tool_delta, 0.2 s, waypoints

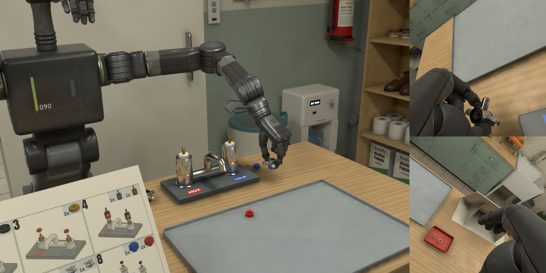R -282 62 1001, 0 100 0, 47 0 -88, 96, tips 15 -12 123, 21 106 124, 4 106 125, -13 107 122, -28 104 102. L 181 498 1127, 0 100 0, -68 0 73, 8, tips 15 -31 124, 17 -62 125, 6 -45 63, -10 -43 56, -22 -41 51. Camera 1402, -1 34 94, 100 4 0

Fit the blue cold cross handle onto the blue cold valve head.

R500500500500500500500 L512516481500500517492t504472489i503527487m500500500r500500500l500500500
